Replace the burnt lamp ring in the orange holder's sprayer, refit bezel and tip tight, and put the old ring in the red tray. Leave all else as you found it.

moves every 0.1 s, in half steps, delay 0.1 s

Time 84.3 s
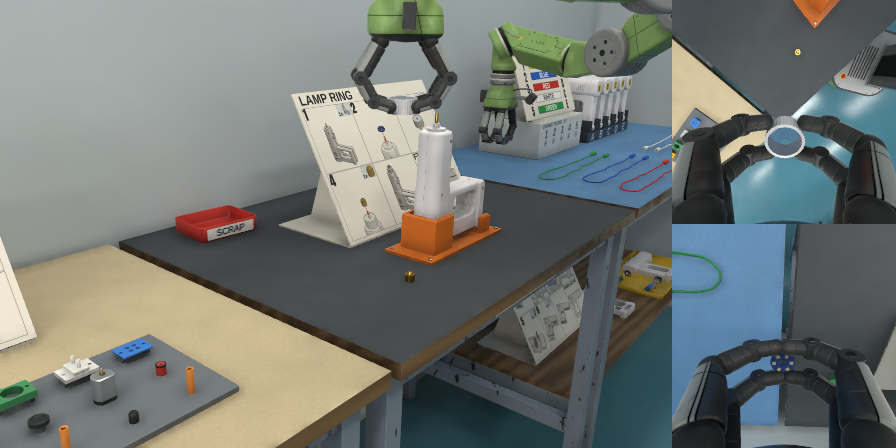C519 R603578646500600500439500420000t518493630i518504629m482505630r482494630e643518580 L522531454500600500600500502023t519520631i518481631m482484631r482518631e596489446

Li505522486m506518490r506479487
R498498496 Li505522486m506518490r506479487
R492486474 Li505522486m506518490r506479487
R481470449 Li505522486m506518490r506479487
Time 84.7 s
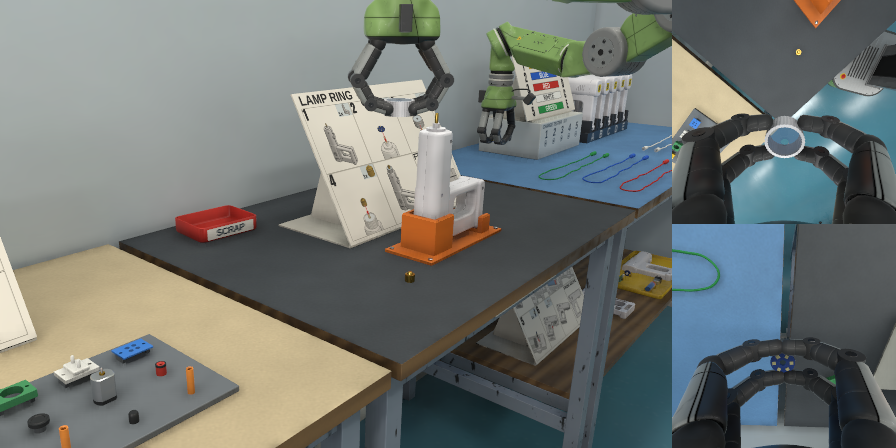C519 R602579646500600500439500420000t518493630i518504629m482505630r482494630e643518580 L521532454500600500600500502023t519520631i518481631m482484631r482518631e596489446

R465458424 Li505522486m506518490r506479487
R452452407 Li505522486m506518490r506479487
R445450399 Li505522486m506518490r506479487
R444450399 Li505522486m506518490r506479487
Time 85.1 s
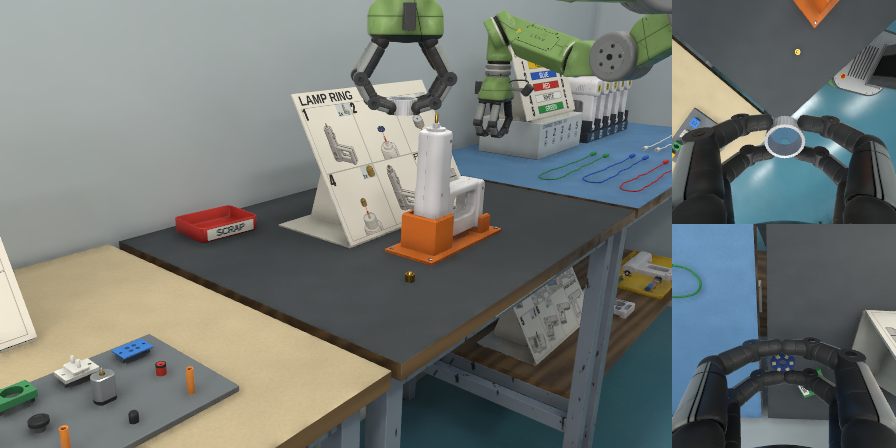C519 R595571631500600501439501421000t518493630i518504629m482505630r482494630e643520571 L522532454500600500600500502023t519520631i518481631m482484631r482518631e596489446

R445450399 Li505522486m506518490r506479487
R447450399 Li505522486m506518490r506479487
R447452397 Li505522486m506518490r506479487
R447454397 Li505522486m506518490r506479487
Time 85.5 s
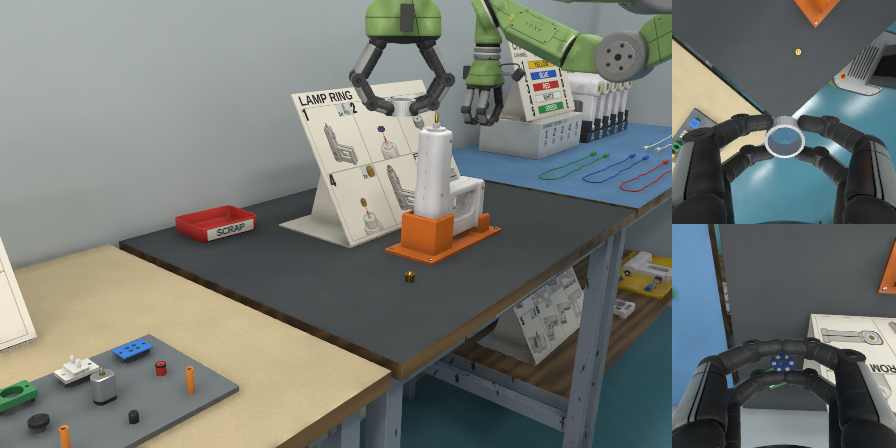C519 R583560610500600501439501421000t518493630i518504629m482505630r482494630e640519561 L521532454500600500600500502023t519520631i518481631m482484631r482518631e596489446

R445454395 Li505522486m506518490r506479487
R443456395 Li505522486m506518490r506479487
R445460395 Lt500487492i505522486m506518490r506479487
R445462395 Li505522486m506518490r506479487
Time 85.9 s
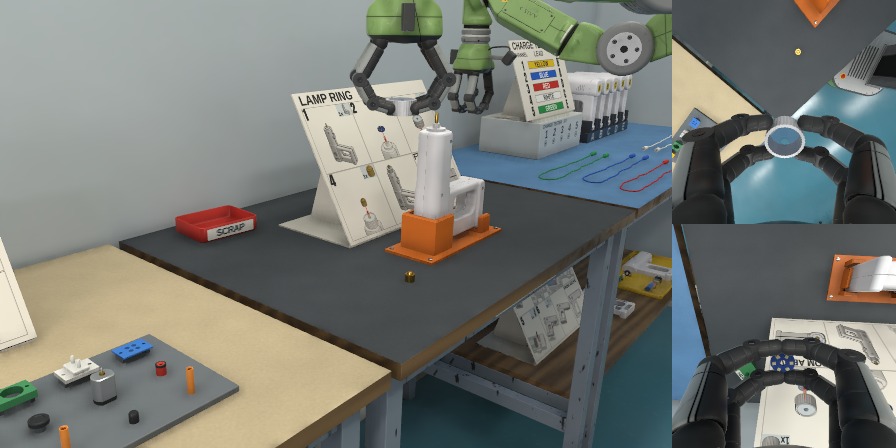C519 R571551588500600501439501421000t518493630i518504629m482505630r482494630e636514554 L522532454500600500600500502023t519520631i518481631m482484631r482518631e596489446

R445464395 Li505522486m506518490r506479487
R445466395 Li505522486m506517490r506479487
R445470395 Lt499487492i505522486m506517490r506479487
R445474393 Li505522486m506517490r506479487
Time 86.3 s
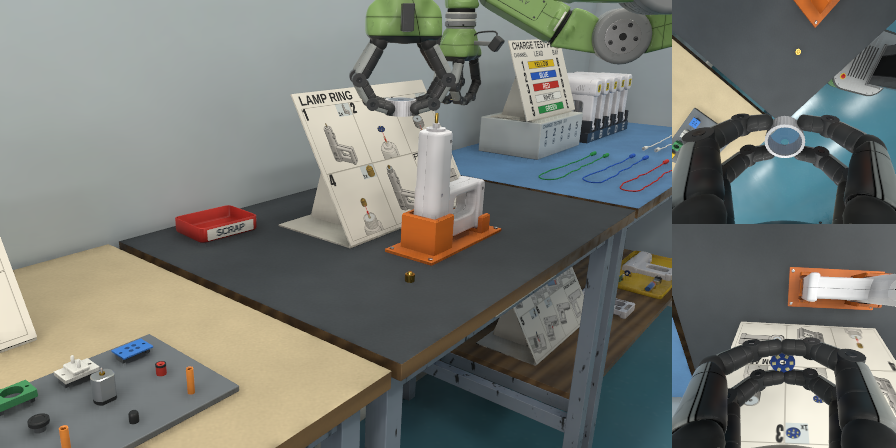C519 R559543565500600501439501421000t518493630i518504629m482505630r482494630e629508548 L522532454500600500600500502023t519520630i518481631m482484631r482518631e596489446

R445478393 Li505522486m506518490r506479487
R443482391 Li505522486m506518490r506479487
R445488395 Lt501486493i505522486m506518490r506479487
R450494403 Li505522486m506518490r505479487
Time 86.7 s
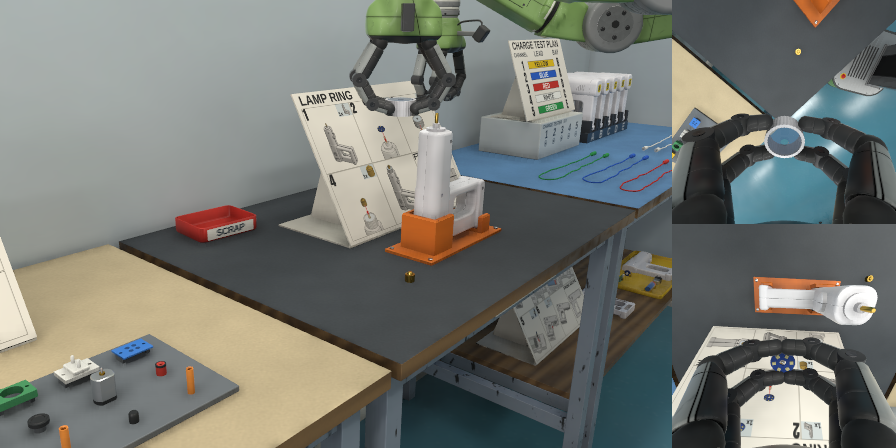C519 R546539542501600501439501421000t518493630i518504629m482505630r482494630e618504539 L522532454500600500600500502024t517521631i518481631m482484631r482518631e596489446

R461496424 L504498500i505522486m506518490r505479487
R475496450498500502500 Lt500486492i505522486m506518490r506479487
R490496475 Li505522486m506517490r506479487
R500498494 Li505522486m506518490r506479487
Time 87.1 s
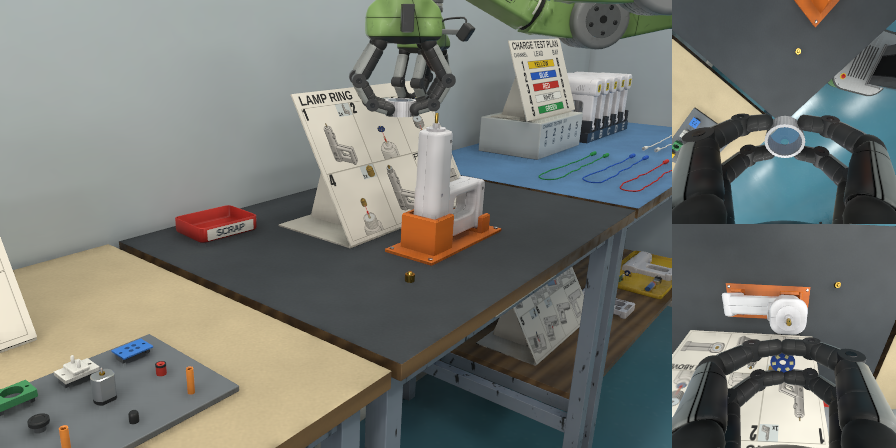C519 R537538525501600501439501421000t518493630i518504629m482505630r482494630e609502532 L521532453500600500600500502023t519520631i518481631m482484631r482518631e596489446

Li505522486m506518490r506479487
Li505522486m506518490r506479487
Li505522486m506518490r506479487
Li505522486m506518490r506479487
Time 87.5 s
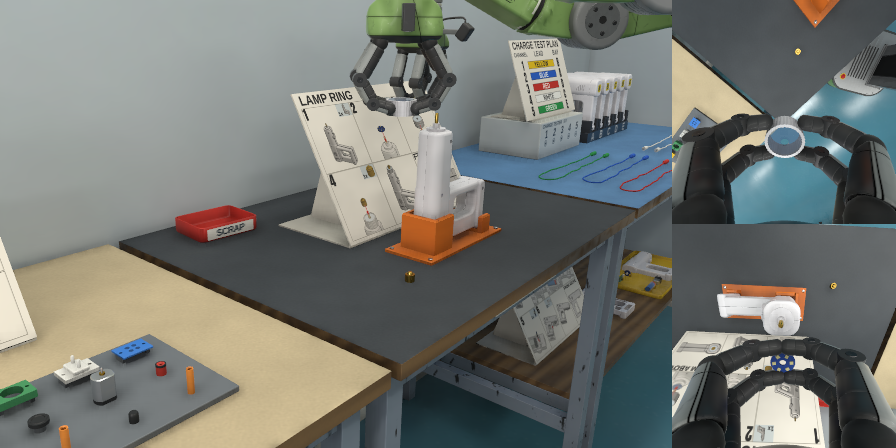C519 R537538524500600500439500421000t518493630i518504629m482505630r482494630e609502531 L522532454500600500600500502023t518521631i518481631m482484631r482518631e596489446

R504498502 Li505522486m506518490r506479487
R504498504 Li505522486m506518490r506479487
Li505522486m506518490r506479487
Li505522486m506518490r506479487
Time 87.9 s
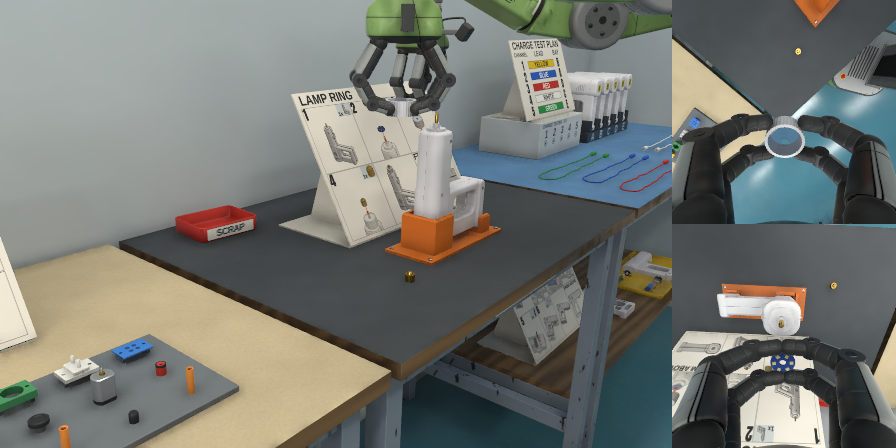C519 R537538524500600500439500421000t518493630i518504629m482505630r482494630e609503532 L522532454500600500600500502023t518521631i518481631m482484631r482518631e596489446

Li505522486m506518490r506479487
Li505522486m506518490r506479487
R512502493 Li506522486m506518490r506479487
R527506482 Li506522486m506518490r506479487
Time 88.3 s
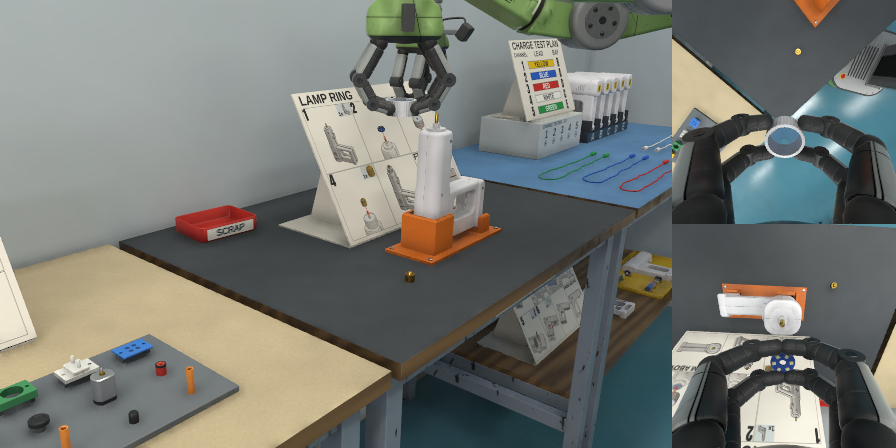C519 R537538524500600500439500421000t518493630i518504629m482505630r482494630e609503532 L522532454500600500600500502023t518521631i518481631m482484631r482518631e596489446

R537512478 Li506522486m506518490r506479487
R535518478 Li506522486m506518489r506479487
R525516484 Li506522486m506518489r506479487
R512508493 Li506522486m506518489r506479487
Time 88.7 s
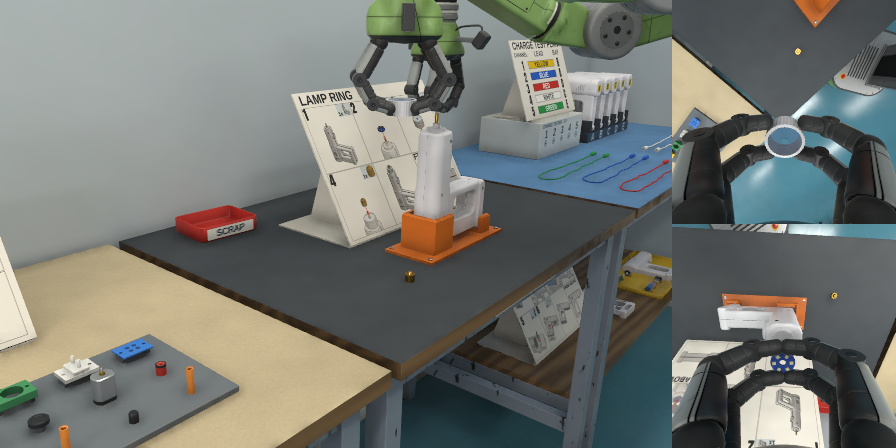C519 R543542520500600500439500421000t518493630i518504629m482505630r482494630e614506530 L522532454500600500600500502023t518521631i518481631m482484631r482518631e596489446

R504504500 Li506522486m506518489r506479487
Li506522486m506518489r506479487
R502504502 Li506522486m506518489r506479487
R502504500 Li506522486m506518489r506479487
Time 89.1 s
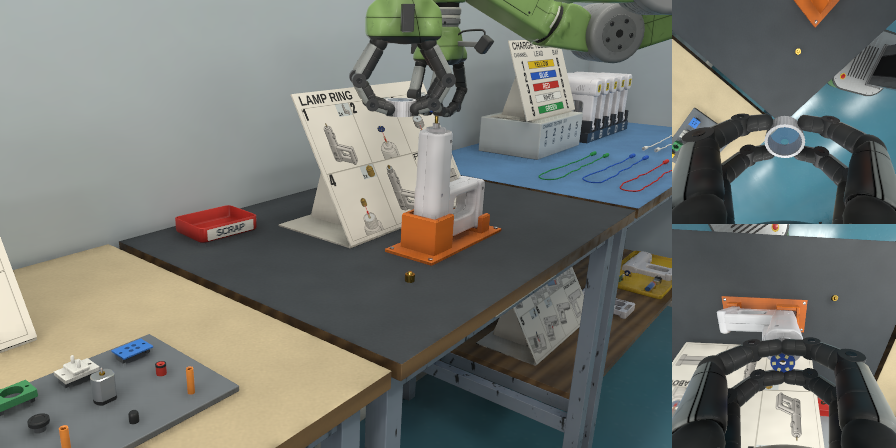C519 R544543519500600500439500421000t518493630i518504629m482505630r482494630e615508530 L521532454500600500600500502023t518521631i518481631m482484631r482518631e596489446

R504504500 Li506522486m506518489r506479487
R504504500 Li506522486m506518489r506479487
Li506522486m506518489r506479487
R502500502i500494497m500493496r500507496 Li506522486m506518489r506479487
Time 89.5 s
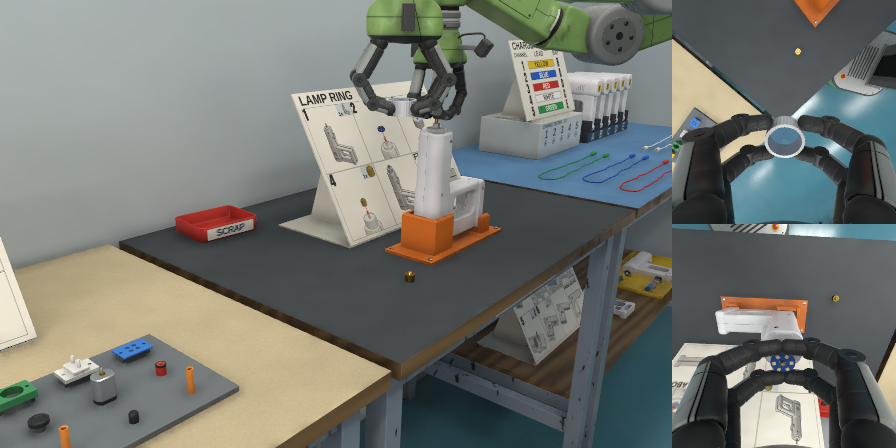C519 R544544519500600500439500421000t518493630i518504629m482505630r482494630e615509530 L522532454500600500600500502023t518521631i518481631m482484631r482518631e596489446

Rt500503499i500496498m500494497r500506497 Li506522486m506518489r506479487
Li506522486m506518489r506479487
Li506522486m506518489r506479487
R504502500 Li506522486m506518489r506479487
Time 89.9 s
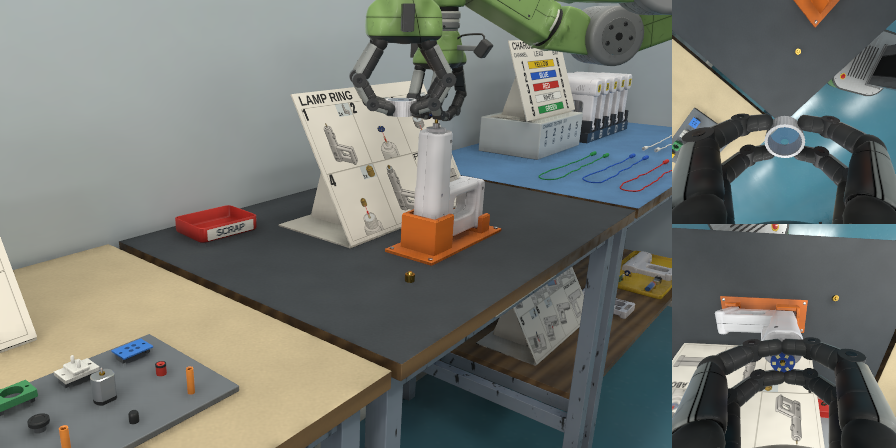C519 R544544519500600500439500421000t518492630i518504630m482506631r482494631e615509530 L522532454500600500600500502023t518521631i518481631m482484631r482518631e596489446

R504508500i500495497 Li506522486m506518489r506479487
R504510502 Li506522486m506518489r506479487
R502512502 Li506522486m506518489r506479487
R502510500e502500500 Li506522486m506518489r506479487e496502500
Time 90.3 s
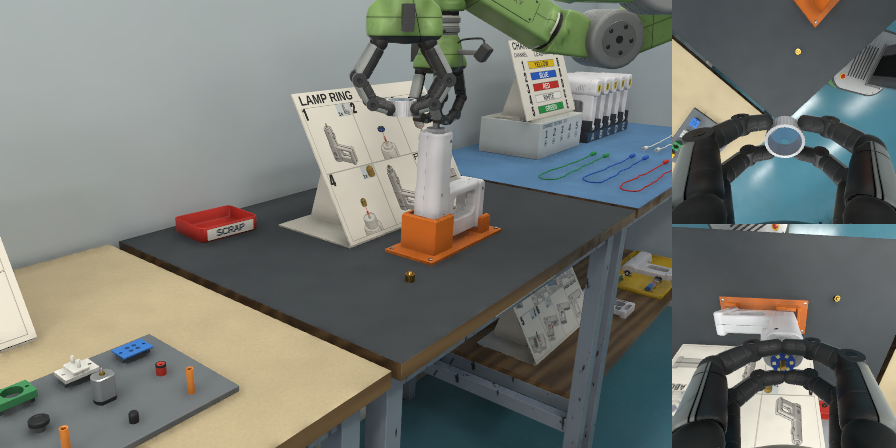C519 R544546519500600500439500421000t518493630i518504630m482506631r482494631e616510530 L522532454500600500600500502023t518521631i518481631m482484631r482518631e596489446

Li506522486m506518489r506479487
Li506522486m506518489r506479487
R504498502 Li506522486m506518489r506479487
Li506522486m506518489r506479487
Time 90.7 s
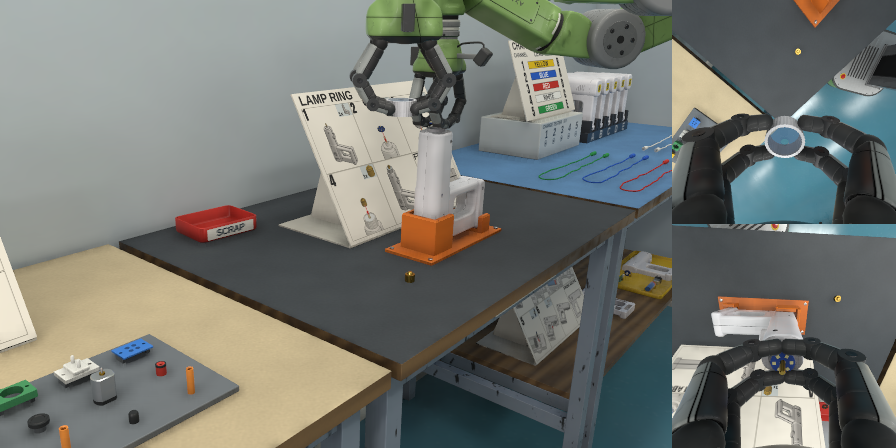C519 R544547519500600500439500421000t518493630i518504630m482506631r482494631e616510530 L522532454500600500600500502023t518521631i518481631m482484631r482518631e596489446

Rt500502499i500497498m500495497r500505497 Li506522486m506518489r506479487
Rt500497500i500504500m500503499r500498499 Li506522486m506518489r506479487
Rt500491501i500512501m500511500r500490500 Li506522486m506518489r506479487
Rt500489501i500514501m500513500r500487500 Li506522486m506518489r506479487
Rr500488501 Li506522486m506518489r506479487
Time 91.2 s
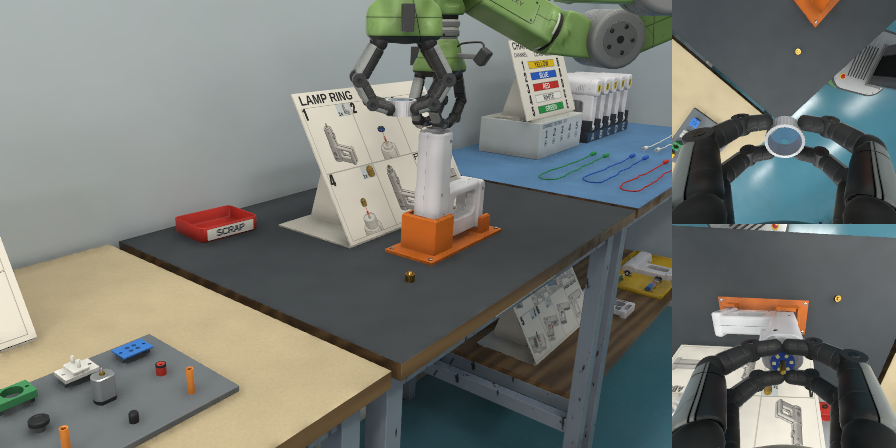C519 R544547519500600500439500421002t518490630i518508630m482508630r482492630e616510530 L522532454500600500600500502023t518521631i518481631m482484631r482518631e596489446

Rr500494500 Li506522486m506518489r506479487
Rr500498500 Li506522486m506518489r506479487
Li506522486m506518489r506479487
Li506522486m506518489r506479487
Li506522486m506518489r506479487
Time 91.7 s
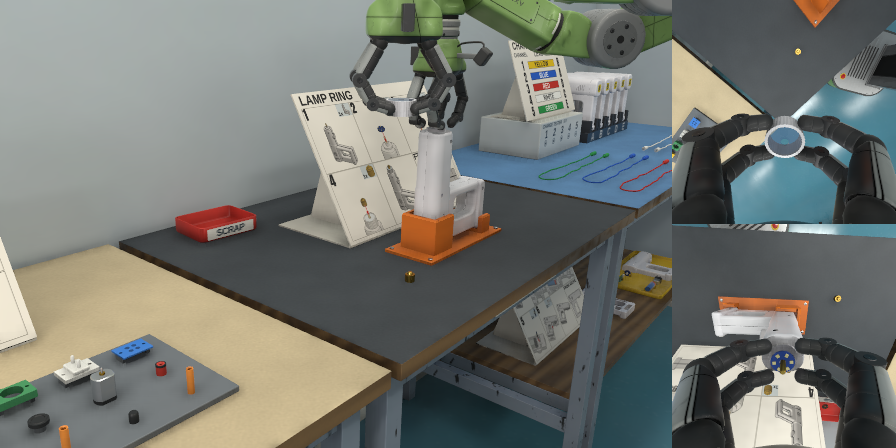C519 R544547519500600500439500421022t518481631i518519631m482519631r482481630e616510530 L522532454500600500600500502023t518521631i518481631m482484631r482518631e596489446

R504490500 Li506522486m506518489r506479487
R504476500 Li506522486m506518489r506479487
R504466502 L509500515i506522486m506518489r506479487
R504464504 L519502541500502500500i506522486m506518489r506479487
R509470511498490502500 L529504570i506522486m506518489r506479487
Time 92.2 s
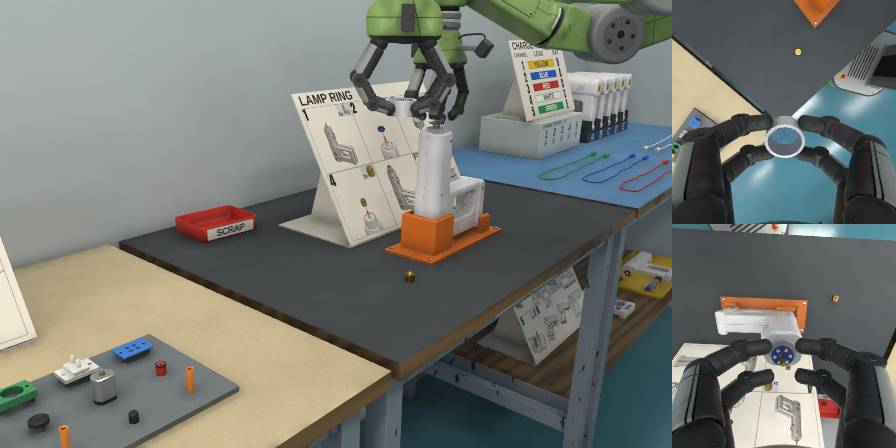C519 R544543519500600500439500421022t518481631i518519631m482519631r482481630e616507530 L522532455500600500600500502023t518521631i518481631m482484631r482518631e597489447

R517480523494472504500 L538506596500504500500i506522486m506518489r506479487
R530492538490450507500 L543508609500504500500i506522486m506518489r506479487
R544500555489428513500 L545508613500504500500i506522486m506518489r506479487
R550514561489414517500 L545508613500504500500i506522486m506518489r506479487
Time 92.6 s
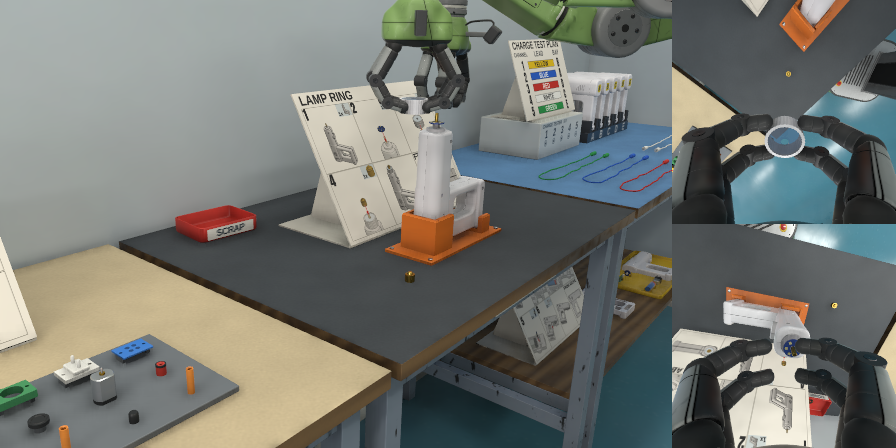C519 R547539523497600496457495410022t518481631i518519631m482519631r482481630e620506533 L529534473500600500600500500023t518521631i518481631m482484631r482518631e602490454

R548532557489410521500 L545508613i506522486m506518489r506479487e513506545
R541552543491408523500 L543510609502504500500i506522486m506518489r506479487
R530570526494408526500 L541510604502504500500i506522486m506518489r506479487
R517578511496410528500 L534506588502504500500i506522486m506518489r506479487
